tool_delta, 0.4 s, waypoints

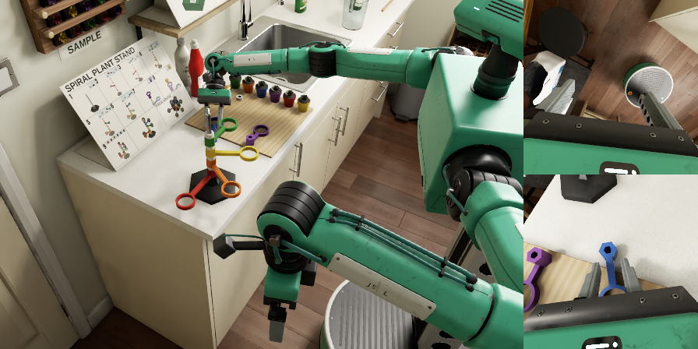R -145 937 1235, -4 71 -71, -100 0 6, 32. L 49 644 384, 0 100 0, 18 0 98, 110. Base. Camera 979, 2 69 73, 100 -3 0

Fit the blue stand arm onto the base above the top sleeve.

R488500512500500500499 L500500500 B500500500
